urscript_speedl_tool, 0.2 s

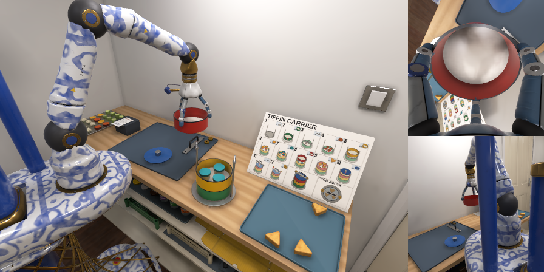R -56 362 812, 0 100 1, 41 -1 91, 142, tips 0 -81 147, 70 39 147, -70 40 147. Base. Camera 648, 0 50 87, 100 0 0

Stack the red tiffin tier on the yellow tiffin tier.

speedl(in_tool([-0.205, -0.122, -0.009, 0.02, -0.02, 0.22]), a=5)
rq_move(22)
set_thumb([-0.005, -0.002, 0.000])
set_index([0.000, 0.000, 0.000])
set_middle([-0.005, -0.007, 0.000])
set_base([0.000, 0.000, 0.00])
